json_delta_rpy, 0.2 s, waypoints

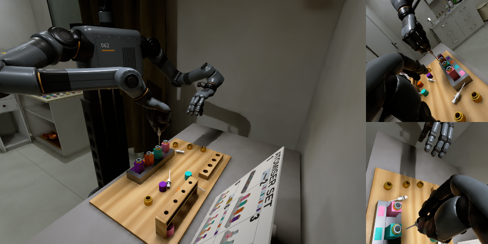R 448 -56 188, 1 -1 -100, 36 93 0, 4, tips 16 36 123, 24 57 125, 6 56 125, -14 42 56. L 447 192 182, 5 -34 -94, -12 93 -35, 96, tips 17 13 122, 29 -106 123, 6 -107 125, -18 -107 121. Camera 925 -482 493, -58 70 -40, 76 65 4

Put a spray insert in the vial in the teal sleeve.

{"right": {"position": {"x": -14.7, "y": 2.3, "z": -1.1}, "rotation": {"roll": 0.3, "pitch": 0.5, "yaw": 0.2}, "grip": 0.00, "thumb": {"thumb_x": 1.1, "thumb_y": 9.5, "thumb_z": -2.8}, "index": {"index_x": 0.0, "index_y": -5.9, "index_z": -2.0}, "middle": {"middle_x": 0.0, "middle_y": -3.0, "middle_z": -1.0}, "ring": {"ring_x": 0.1, "ring_y": 0.0, "ring_z": 0.0}}, "left": {"position": {"x": 0.6, "y": 0.3, "z": -0.4}, "thumb": {"thumb_x": -0.1, "thumb_y": -0.1, "thumb_z": 0.0}, "middle": {"middle_x": 0.0, "middle_y": 0.1, "middle_z": 0.0}, "ring": {"ring_x": 0.0, "ring_y": -0.1, "ring_z": 0.0}}}
